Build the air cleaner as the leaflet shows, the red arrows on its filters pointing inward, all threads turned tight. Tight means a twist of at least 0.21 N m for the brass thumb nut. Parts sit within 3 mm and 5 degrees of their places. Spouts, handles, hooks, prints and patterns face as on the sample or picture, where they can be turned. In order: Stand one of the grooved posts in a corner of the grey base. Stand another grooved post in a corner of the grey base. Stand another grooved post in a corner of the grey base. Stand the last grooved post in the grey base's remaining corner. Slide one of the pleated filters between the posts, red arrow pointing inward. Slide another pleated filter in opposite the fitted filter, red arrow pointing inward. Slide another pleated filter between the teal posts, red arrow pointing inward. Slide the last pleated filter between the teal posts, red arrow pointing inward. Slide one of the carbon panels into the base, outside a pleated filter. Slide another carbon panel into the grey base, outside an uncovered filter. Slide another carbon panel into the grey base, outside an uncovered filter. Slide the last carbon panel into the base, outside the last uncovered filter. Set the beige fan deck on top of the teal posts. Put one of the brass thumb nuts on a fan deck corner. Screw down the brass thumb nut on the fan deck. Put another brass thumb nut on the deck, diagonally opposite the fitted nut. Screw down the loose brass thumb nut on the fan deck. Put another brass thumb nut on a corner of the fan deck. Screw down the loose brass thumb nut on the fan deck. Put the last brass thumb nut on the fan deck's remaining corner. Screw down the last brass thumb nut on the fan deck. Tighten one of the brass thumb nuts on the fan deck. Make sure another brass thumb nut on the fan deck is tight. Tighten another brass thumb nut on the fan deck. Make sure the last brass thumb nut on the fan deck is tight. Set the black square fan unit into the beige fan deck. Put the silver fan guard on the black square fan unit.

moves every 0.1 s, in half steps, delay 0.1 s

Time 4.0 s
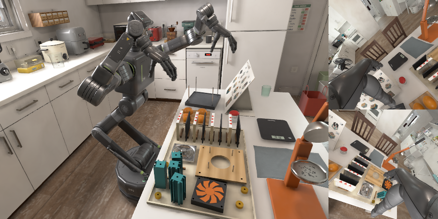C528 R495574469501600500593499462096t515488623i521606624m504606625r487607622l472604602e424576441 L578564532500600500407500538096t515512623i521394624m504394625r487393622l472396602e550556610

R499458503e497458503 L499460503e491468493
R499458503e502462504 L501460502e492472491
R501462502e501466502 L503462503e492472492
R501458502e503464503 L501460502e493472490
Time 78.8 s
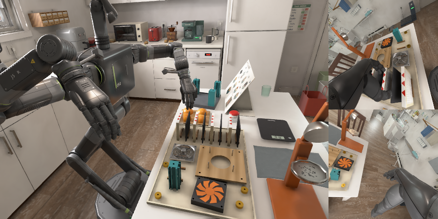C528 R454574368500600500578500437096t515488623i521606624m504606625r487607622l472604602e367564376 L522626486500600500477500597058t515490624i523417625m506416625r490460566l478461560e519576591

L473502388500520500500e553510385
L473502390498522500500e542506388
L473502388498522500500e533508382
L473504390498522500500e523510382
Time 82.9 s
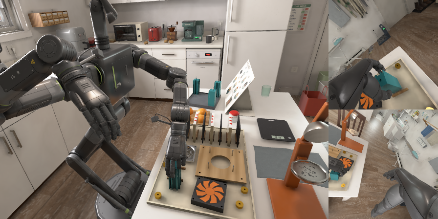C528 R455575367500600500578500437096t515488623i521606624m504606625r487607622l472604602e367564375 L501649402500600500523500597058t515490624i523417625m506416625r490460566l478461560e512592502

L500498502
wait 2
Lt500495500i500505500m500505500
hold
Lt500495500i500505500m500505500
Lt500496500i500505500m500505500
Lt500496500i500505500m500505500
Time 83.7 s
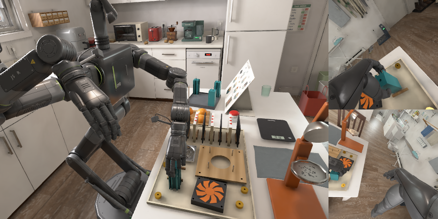C528 R455575367500600500578500437096t515488623i521606624m504606625r487607622l472604602e367564375 L501649402500600500523500597048t515485624i523422626m506422625r490460566l478461560e512592502

Lt500496500i500505500m500505500
Lt500496500i500505500m500505500
Lt500501500i500501500m500505500
Lm500505500
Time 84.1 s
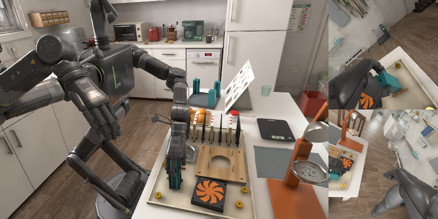C528 R455575367500600500578500437096t515488623i521606624m504606625r487607622l472604602e367564375 L501649402500600500523500597040t515482625i524426626m506428625r490460566l478461560e512592502

Lm500505500
Lm500505500
Lm500505500
Lm500506500
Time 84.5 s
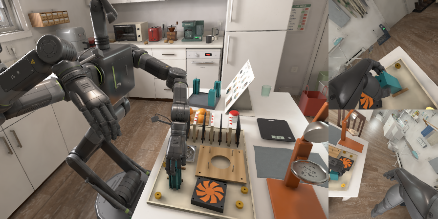C528 R455575367500600500578500437096t515488623i521606624m504606625r487607622l472604602e367564375 L501649402500600500523500597038t515484624i523426626m506434626r490460566l478461560e512592502

Lt500495499i500503499m500502499
Lt501486498i500506499m500504498r500500498l500500498
Lt501479496i499509498m500506496r500500497l501500497
L500484502t501480496m500508496r500500497
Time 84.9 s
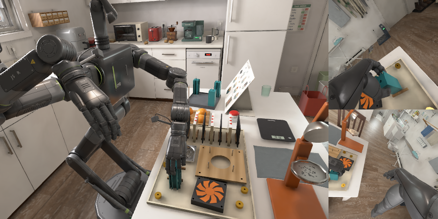C528 R455575367500600500578500437096t515488623i521606624m504606625r487607622l472604602e367564375 L501649402500600500523500597035t515482624i524428625m506435626r490460565l478461559e512592502

L500456502t501480496i499510498m499510496r500500497l501499497e509468495
L503426507r500500497e518454503
L509406520l501500498
L519410544500496500500r500500497l500500498
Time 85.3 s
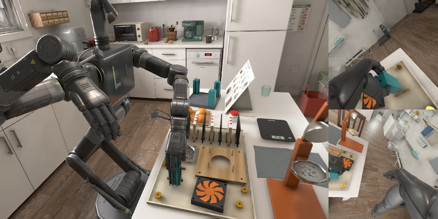C528 R455575367500600500578500437096t515488623i521606624m504606625r487607622l472604602e367564375 L502637403500600500523500597034t515481624i523428625m506435625r490460561l479460555e516585504

L530426574500492500500
L538446598500488500500r500499497l500500498
L542458609502484500500e547470602
L542466609502480502500r500499498l500499498e538472604
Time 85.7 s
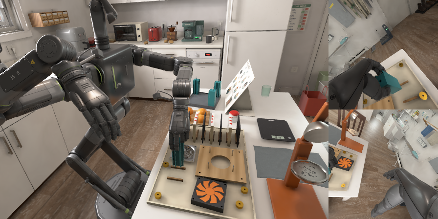C528 R455574367500600500578500437096t515488623i521606624m504606625r487607622l472604602e367564375 L507626418501600499517501599034t514481624i523428625m506435625r490459558l479460553e526578522

L541470611502476502500e531472609
L537472610500474500500e522482607
L537472612500472500500r500498499l500499499e515480612
L537474614500474500500
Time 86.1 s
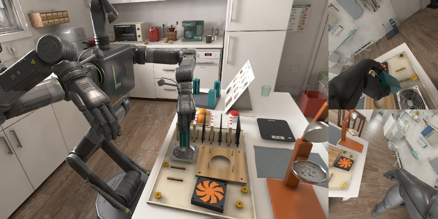C528 R455575367500600500578500437096t515488623i521606624m504606625r487607622l472604602e367564376 L515620440500600499500501600034t514481624i523428625m506435625r490459557l478459551e531573545

L537476614502474500500
L535476614502474500500
L533476613502474500500
L531478613502474502500
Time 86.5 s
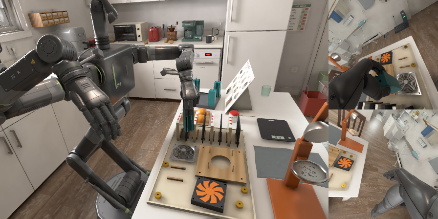C528 R455574368500600500578500437096t515488623i521606624m504606625r487607622l472604602e367564376 L522615463500600499482501598034t514481624i523428625m506435625r490457556l478458551e529571568

L528478615500472502500e464484611
L528480617500472500500e455484608
L528480617502474500500e447484606
L526480616502474500500
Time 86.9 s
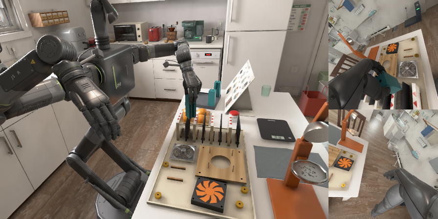C528 R455574367500600500578500437096t515488623i521606624m504606625r487607622l472604602e367563376 L528611486500600499463501593034t514481624i523428625m506435625r490457556l478458551e520568590

L524482616502472500500
L524480618500472500500
L522480618500474500500
L520482617500474500500
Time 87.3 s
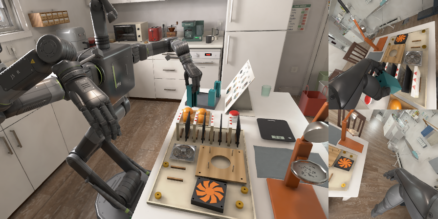C528 R455574368500600500578500437096t515488623i521606624m504606625r487607622l472604602e367563376 L533607509501600499446501584034t514481624i523428625m506435625r490457556l478458551e504567610

L518482615502472500500
L516482615502472502500
L516482615502472502500
L516482617500472500500
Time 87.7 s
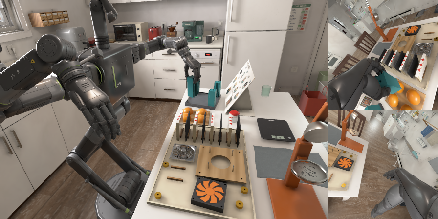C528 R454574368500600500578500437096t515488623i521606624m504606625r487607622l472604602e367563376 L536604533500600499431501572034t514481624i523428625m506435625r490457556l478458551e485566623

L514482618500472500500
L512482618500474500500e412506529
L510482616502474500500e419512520
L510484617502474500500
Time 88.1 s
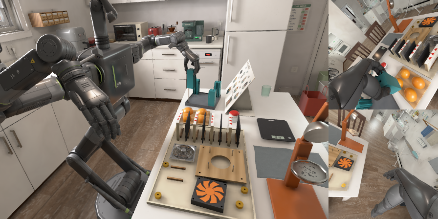C528 R454574368500600500578500437096t515488623i521606624m504606625r487607622l472604602e367564376 L538600557500600499418501557034t514481624i523428625m506435625r490457556l478458551e466567629

L508488617502476500500
L504496612500482502500
L502506602500488500500
L503520576
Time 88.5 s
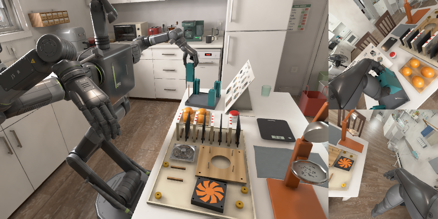C528 R454574368500600500578500437096t515488623i521606624m504606625r487607622l472604602e367564376 L539599580500600499411501545034t514481624i523428625m506435625r490457556l478458551e452568631

L503532541502498500500e476504500
L504530513e490506500
hold
hold
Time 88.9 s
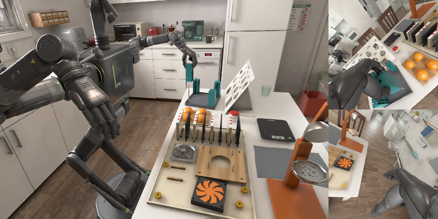C528 R455574368500600500578500437096t515488623i521606624m504606625r487607622l472604602e367564375 L539604589500600500410500543034t514481624i523428625m506435625r490457556l478458551e448569631

hold
hold
hold
hold
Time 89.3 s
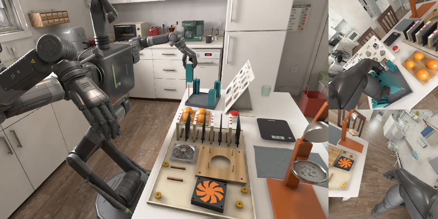C528 R454574368500600500578500437096t515488623i521606624m504606625r487607622l472604602e367564376 L539604589500600500410500543034t514481624i523428625m506435625r490457556l478458551e448569631

hold
hold
L503500496
L503500494
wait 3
L500508500498498500500
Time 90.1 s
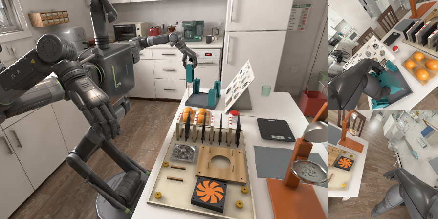C528 R454574368500600500578500437096t515488623i521606624m504606625r487607622l472604602e367564376 L539605588500600500410500543034t514481624i523428625m506435625r490457556l478458551e449568631

L498518500
L498522500498498502500
L500518498
L502510498
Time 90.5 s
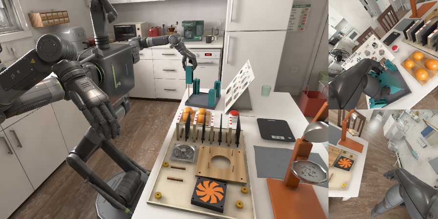C528 R454574368500600500578500437096t515488623i521606624m504606625r487607622l472604602e367564376 L539609588500600498409501542034t514481624i523428625m506435625r490457556l478458551e447568631

hold
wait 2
Lt502480496m500509497r499500500
hold
L502500498
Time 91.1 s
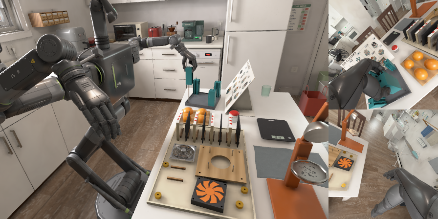C528 R454574368500600500578500437096t515488623i521606624m504606625r487607622l472604602e367564376 L539609588500600498409501542034t514481624i523428625m506435625r490457556l478458551e447568631

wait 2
L502500500
L502502500502502500500
L502506500
L502508498
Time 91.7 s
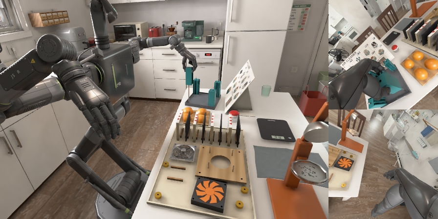C528 R454574368500600500578500437096t515488623i521606624m504606625r487607622l472604602e367564376 L539610588500600499410500543034t514481624i523428625m506435625r490457556l478458551e447568631

L502510498
L502510498
L500510500
L500508500
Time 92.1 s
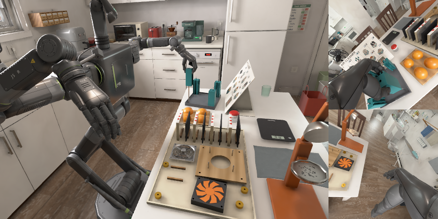C528 R454574368500600500578500437096t515488623i521606624m504606625r487607622l472604602e367564376 L539612588500600499410500543034t514481624i523428625m506435625r490457556l478458551e447568631

hold
L502500498
hold
hold
L504514499
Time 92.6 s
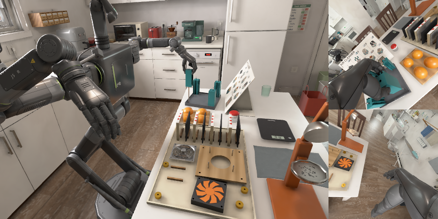C528 R454574368500600500578500437096t515488623i521606624m504606625r487607622l472604602e367564376 L539613588500600499410500543034t514481624i523428625m506435625r490457556l478458551e447568631

L504530499500498500500
L504546499
L504558499e500504500
L504566501
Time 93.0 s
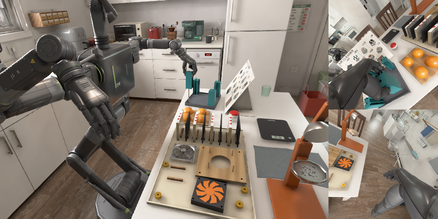C528 R454574368500600500578500437096t515488623i521606624m504606625r487607622l472604602e367564375 L539621588500600499409500542034t514481624i523428625m506435625r490457556l478458551e448568631

L502570500
L502570500
L502570498
L504562499
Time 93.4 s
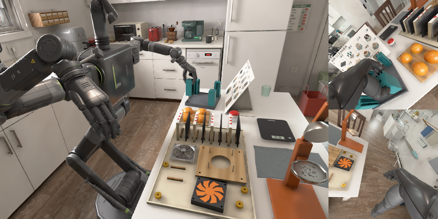C528 R454574368500600500578500437096t515488623i521606624m504606625r487607622l472604602e368564375 L539636588499600499409500542034t515481624i523428625m506435625r490457556l478458551e450567631

L504548499
L504528499
L504516499
L504510499
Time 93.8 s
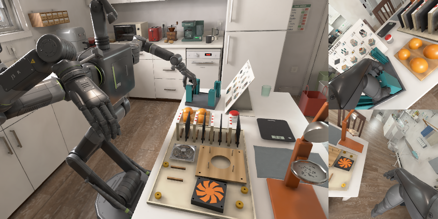C528 R454574368500600500578500437096t515488623i521606624m504606625r487607622l472604602e368564375 L539643588500600499409500542034t515482624i523429625m506436625r490457556l478458551e453567631

L502510498e500510500
L502510498e500506500
L502508498e500504500
L498504498
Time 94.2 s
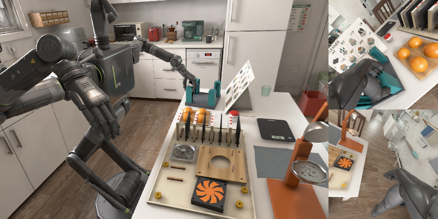C528 R454574368500600500578500437096t515488623i521606624m504606625r487607622l472604602e367564375 L539645588500600499409500542034t515482624i523429625m506436625r490457556l478458551e454568631

L496500497
hold
hold
hold
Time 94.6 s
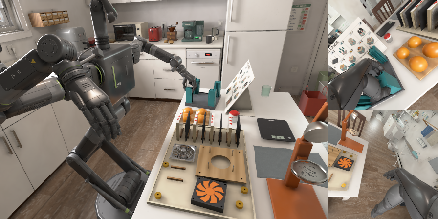C528 R454574368500600500578500437096t515488623i521606624m504606625r487607622l472604602e367564376 L539646588500600499409500542034t515481624i523429625m506436625r490457556l478458551e453568631

L500498498
Lt502485497i500507499m500506498
Lt501495499i500502499m500502499
Lt500501500i500499500m500499500
Lt500501500m500499500
Lt500502500i500498500m500498500
Lt500502500i500498500m500498500
Lt500505500i500494500m500493500r500501501l500501501
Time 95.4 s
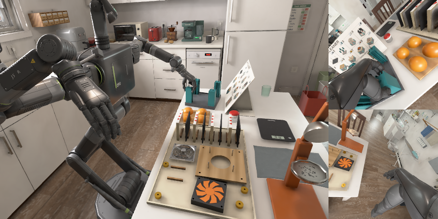C528 R454574368500600500578500437096t515488623i521606624m504606625r487607622l472604602e367564376 L539646588500600499409500542040t514484624i524426625m506433626r490457556l478458551e453568631

Lt501509500i500490500m500484500r500501502
Lt501506500i500492500r500502506l501502505
Lt500502500i500496500r500501504l501501504
Lt500499500
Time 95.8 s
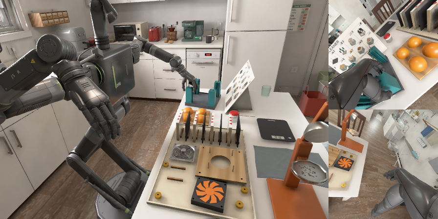C528 R454574368500600500578500437096t515488623i521606624m504606625r487607622l472604602e367564376 L539646588500600499409500542059t515491624i524417625m506417626r490459561l478461555e453568631

Lr501502503l501501503
hold
Lr500501503
Ll500500502
hold
L502494498r500499501
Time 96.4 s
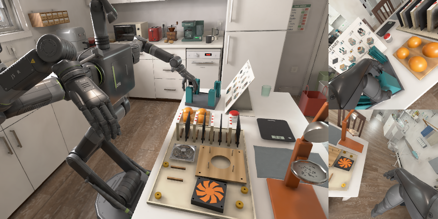C528 R454574368500600500578500437096t515488623i521606624m504606625r487607622l472604602e367564376 L539646588500600499409500542058t515490624i524417625m506417626r490461564l479462559e453568631

L502472498r500499501
L500446500r500499501
L500426500
L500420498
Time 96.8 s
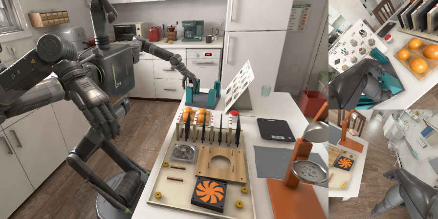C528 R455574368500600500578500437096t515488623i521606624m504606625r487607622l472604602e367564376 L538639588500600499409500542058t515490624i524417625m506417626r490460566l479461559e450567631

L500446498
L502476498
hold
hold
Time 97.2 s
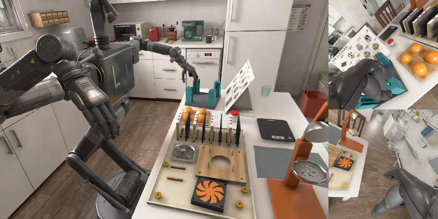C528 R454574368500600500578500437096t515488623i521606624m504606625r487607622l472604602e367564375 L538629588500600499409500542058t515490624i524417625m506417626r490460566l479461559e448567631

hold
L507482483t500494500i500506500m500506499
L515466462t500489500i500511500m500512500
L528466432t500488500i500512500m500512500e547508500
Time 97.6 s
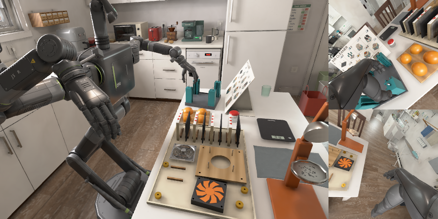C528 R454574368500600500578500437096t515488623i521606624m504606625r487607622l472604602e367564376 L540626585500600499409500542048t515485624i524422625m506423625r490460566l479461559e450567631

L536478409500498500500t500489500i500510500m500510500
L541490394500496500500t500497500i500505500
L542498392500494500500t500497500i500503500
L541502392500494500500t500499500i500501500
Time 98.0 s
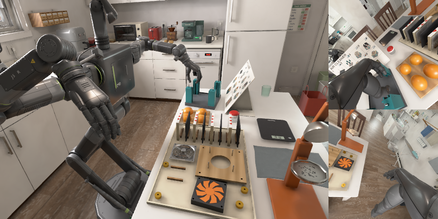C528 R455574368500600500578500437096t515488623i521606624m504606625r487607622l472604602e367564375 L547624565500600499408500540029t515477624i524432625m506432625r490460566l479461559e468568629

L542504392500494500500t501493498i500504499m500504499r500500499l500499499
L542504392500494500500t500499500i500501500m500501500r500500501l500499500
L542506392500494500500t500493499i500503500m500503499r500500499
L542506392500494500500t499501501i500499501m500498501r500500501e607498434
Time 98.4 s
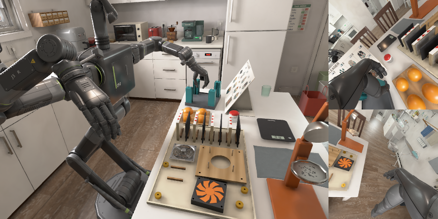C528 R454574368500600500578500437096t515488623i521606624m504606625r487607622l472604602e367564376 L554625546500600499407500537024t515473624i524434625m506434625r490460566l478461559e491569619

L542506392500494500500i500499500
L543504394500494498500i500498500
L543506392m500499500
L542506392500496500500t500501500
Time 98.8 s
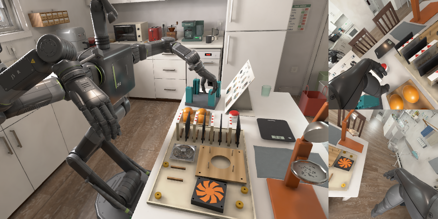C528 R455574368500600500578500437096t515488623i521606624m504606625r487607622l472604602e367564376 L563626524500600499406500533025t515473624i524433625m506433626r490460566l478460559e511569603

L541506394500494500500
L541506394500494500500e563502395
L541508394500494498500e553502396
L541510396500494498500e546504390
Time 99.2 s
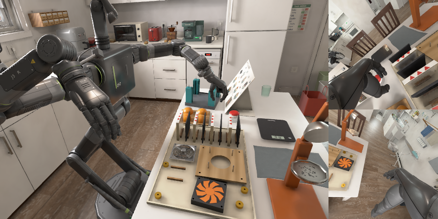C528 R455574368500600500578500437096t515488623i521606624m504606625r487607622l472604602e367564376 L572628499499600500404500529026t515474624i524433625m506432626r490460566l478460559e524570582

L539516397
L535524407
L530532424500498500500
L518538454
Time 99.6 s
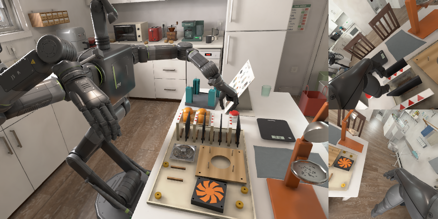C528 R455575367500600500578500437096t515488623i521606624m504606625r487607622l472604602e367564376 L578631481499600500404499527026t515474624i524433625m506432626r490460566l478460559e530573561

L509536483
L502522500498500498500
hold
hold
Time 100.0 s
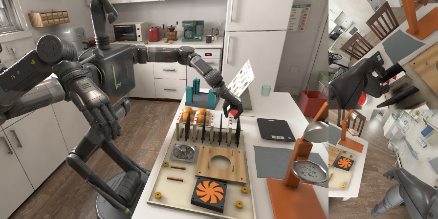C528 R455574368500600500578500437096t515488623i521606624m504606625r487607622l472604602e367564375 L580637477500600500404500526026t515474624i524433625m506432626r490460566l478460559e530576558

L500500502
hold
hold
hold
